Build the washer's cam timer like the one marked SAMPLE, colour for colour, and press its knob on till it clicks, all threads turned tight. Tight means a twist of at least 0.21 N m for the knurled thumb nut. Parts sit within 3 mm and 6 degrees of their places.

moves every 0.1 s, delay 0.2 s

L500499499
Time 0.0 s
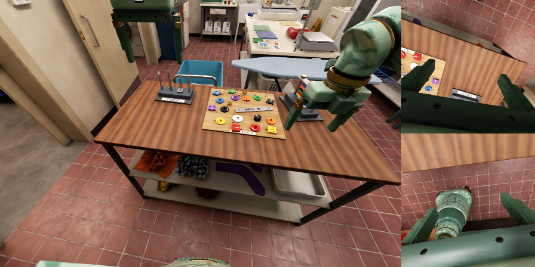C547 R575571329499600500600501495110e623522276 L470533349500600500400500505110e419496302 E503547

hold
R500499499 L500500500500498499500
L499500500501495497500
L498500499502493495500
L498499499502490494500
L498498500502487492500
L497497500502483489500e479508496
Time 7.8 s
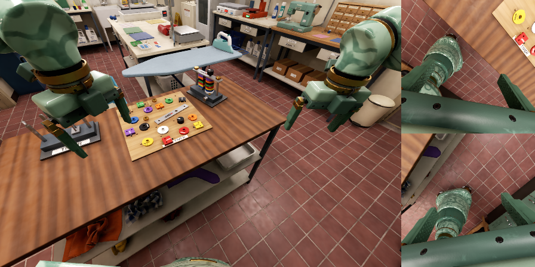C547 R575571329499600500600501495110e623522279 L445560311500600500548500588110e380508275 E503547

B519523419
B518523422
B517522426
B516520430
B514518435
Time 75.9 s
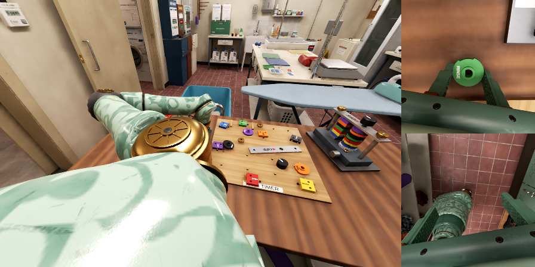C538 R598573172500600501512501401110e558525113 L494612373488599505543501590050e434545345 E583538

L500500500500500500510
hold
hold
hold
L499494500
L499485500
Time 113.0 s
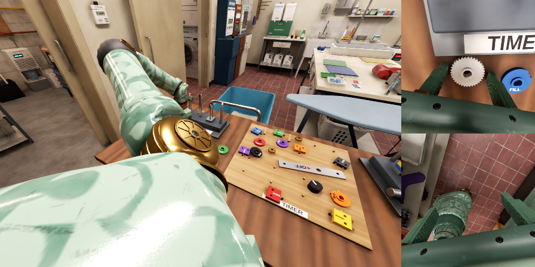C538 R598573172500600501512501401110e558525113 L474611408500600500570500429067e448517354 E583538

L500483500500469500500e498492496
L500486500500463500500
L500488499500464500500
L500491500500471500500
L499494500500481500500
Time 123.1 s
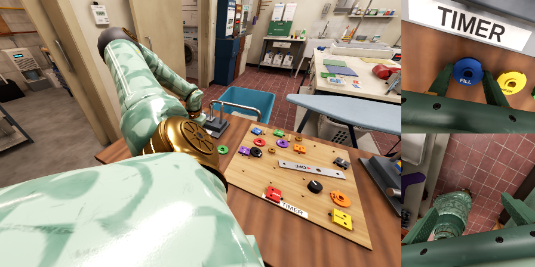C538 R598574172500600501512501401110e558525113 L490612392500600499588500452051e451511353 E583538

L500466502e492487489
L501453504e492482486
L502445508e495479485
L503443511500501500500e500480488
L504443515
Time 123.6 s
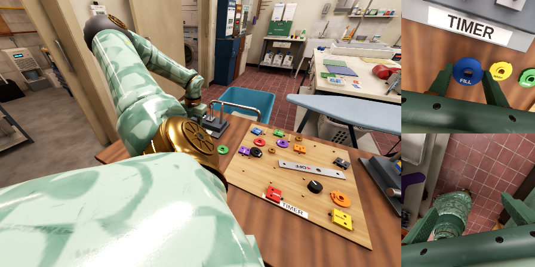C538 R598574172500600500512501401110e558525113 L490596394499600500588500452051e448506349 E583538

L505446519500501499500
L507454530
L510465541500501500500
L513481549500502500500
L513495550
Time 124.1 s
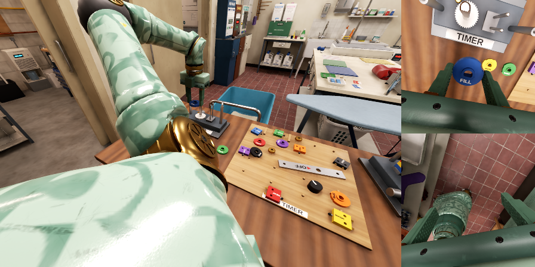C538 R598574172500600501512501401110e558525113 L493569405500600500587500451051e452497346 E583538

L510502540
L506502527
L502501513
hold
hold
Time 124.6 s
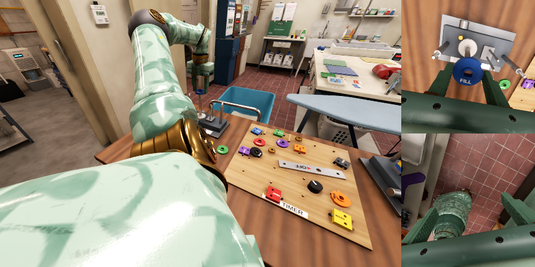C538 R598573172500600501512501401110e557525113 L498566424500600500586500449051e468504358 E583538

hold
L500504500
L500508500
L500513500502500499500
L499517500504500498500
L499522500510500494500
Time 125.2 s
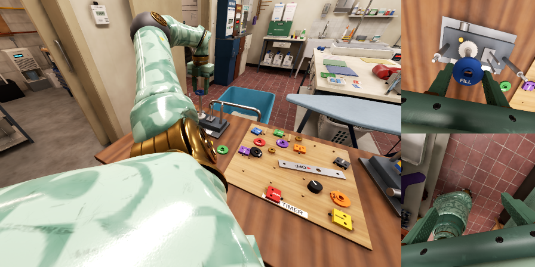C538 R598574172500600501512501401110e557525113 L498568425500600500586500449051e469505359 E583538

L500526501517500491500e461506487
L500528501521500488500
L500530501520501487500
L500534500515501490500
L500537500510500494500
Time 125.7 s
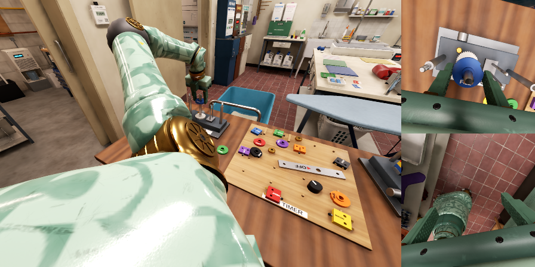C538 R598574172499600501512501401110e558525113 L498581425511597523586502449051e454508354 E583538

L500531500505500497500
L500521500
L500510500
hold
hold
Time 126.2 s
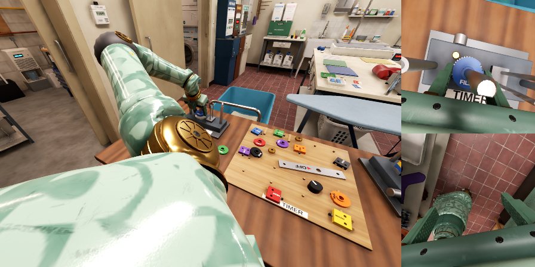C538 R598574172499600501512501401110e558525113 L498597425522590538586500449051e448514353 E583538

hold
L500499500500500500510
L500499500500500500509
hold
hold
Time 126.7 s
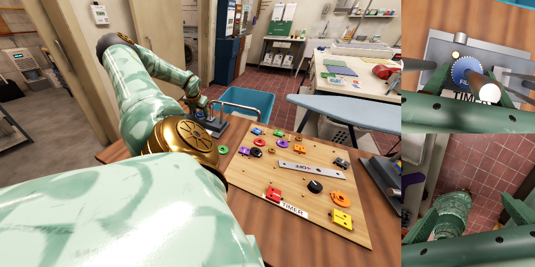C538 R598574172500600501512501401110e558525113 L498598425522590538586501449061e449514353 E583538

L499495500
L500486500
L499471500497500502500
L498455500492500505500e504485496
L498444500485500509500e519482503
L499440500477499514500e542480514
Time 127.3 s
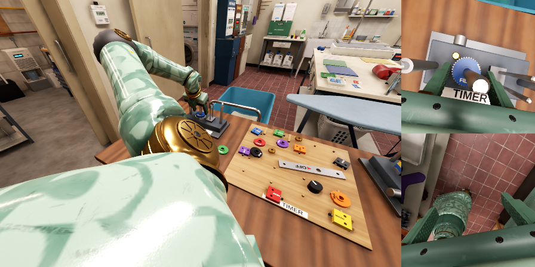C538 R598574172500600500512501401110e558525113 L498592425521591537586501449060e449511352 E583538

L504448487475500514500
L509463467481500510500
L510479451490500505503
L509491442496500502500
L509508442498500501500
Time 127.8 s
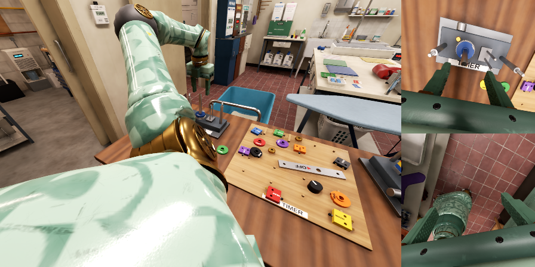C538 R598574172499600500512500401110e557525113 L499566419502600504586500449060e463500354 E583538

L509526447
L508541457e484508496
L506552469
L504557477
L503558481
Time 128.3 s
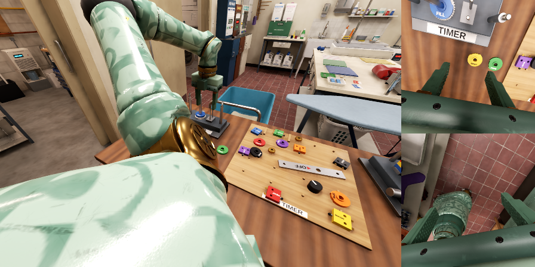C538 R598574172499600501512501401110e557525113 L504573392499600501586501449063e454495346 E583538

L503549484
L502535488
L500520493
L500508497
hold
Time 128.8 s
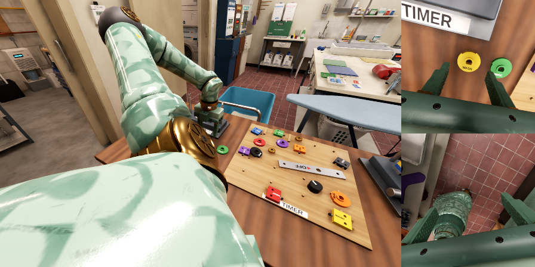C538 R598574172499600501512501401110e557525113 L506599383500600500586500449063e456503352 E583538

hold
hold
L499504500
L499510500e500507503
L499518500e502511506
L500523500500499500500
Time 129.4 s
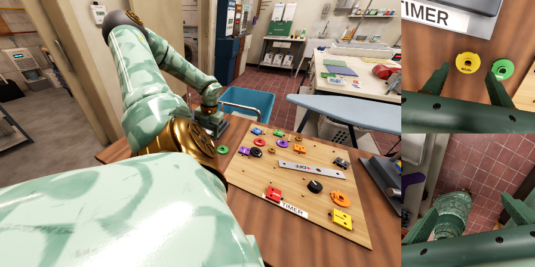C538 R598574172500600501512501401110e558525113 L506602382500600500586500449063e456504353 E583538

L499520500
L499514500
L500507500
L500503500500500500484
hold
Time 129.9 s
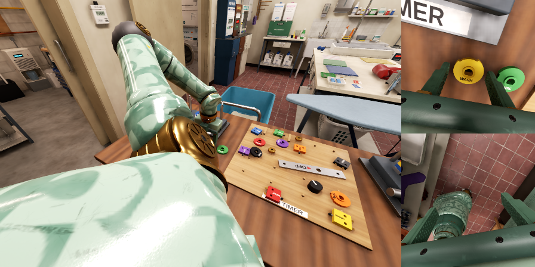C538 R598573172500600501512501401110e557525113 L506611382500600500587500450063e458509357 E583538

hold
hold
L499498500
L499490500
L500478501
L499462505
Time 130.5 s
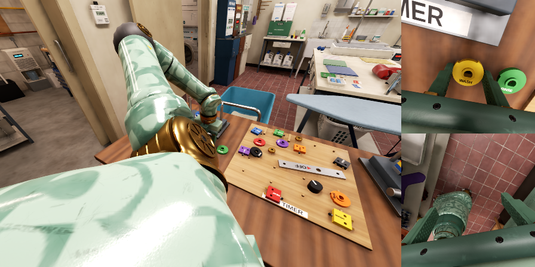C538 R598573172499600501512501401110e557525113 L506612383500600500587500450051e459509357 E583538

L498448510
L497441515e488481483
L496441519
L495443525
L494446531
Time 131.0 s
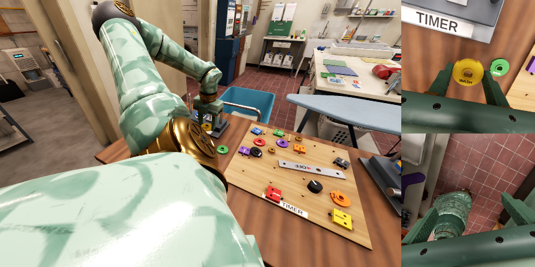C538 R598573172500600501512501401110e557525113 L505588387500600500586500450051e454501350 E583538

L493457541500501499500
L490471551
L489487558501500500500
L489498558
L491503545
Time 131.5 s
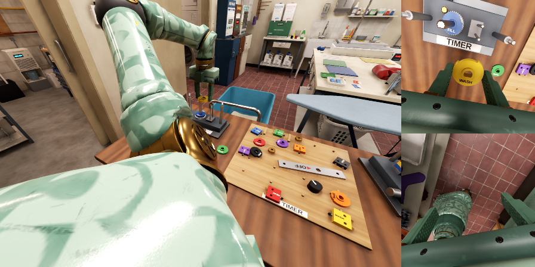C538 R598573172500600501512501401110e558525113 L501566408501600500586499449051e458496350 E583538

L493503530
L496501515
hold
hold
hold
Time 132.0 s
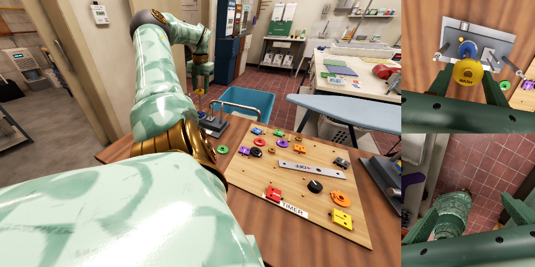C538 R598573172500600501512501401110e557525113 L497566425500600501586500449051e469504358 E583538

L500504500
L500508500
L500512500
L500515500502501499500
L500520500508501496500
L499523501515500492500e464505488
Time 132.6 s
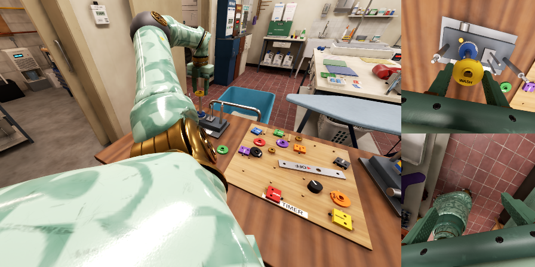C538 R598573172500600501512501401110e557525113 L498569425500600501586500449051e469505359 E583538

L499526501519500489500
L500528501520500487500
L500532500517500489500
L500533500513501491500
L501527500507501495500
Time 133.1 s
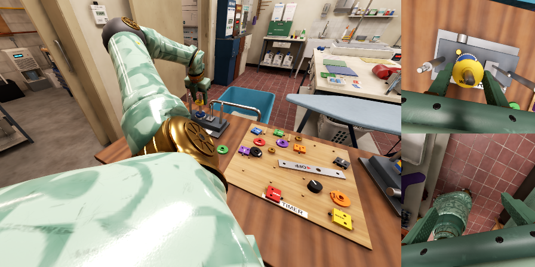C538 R598573172499600501512501401110e557525113 L497582425514595526586501449051e453508353 E583538

L500519500
L500509500
L500503500
hold
hold
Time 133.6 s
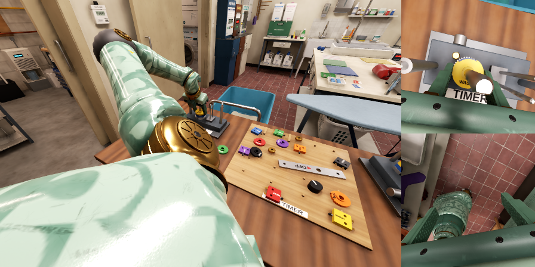C538 R598573172500600501512501401110e557525113 L498595425522590537586500449051e448512352 E583538

L500499500500500500510
L500499500500500500509
hold
hold
L499495500
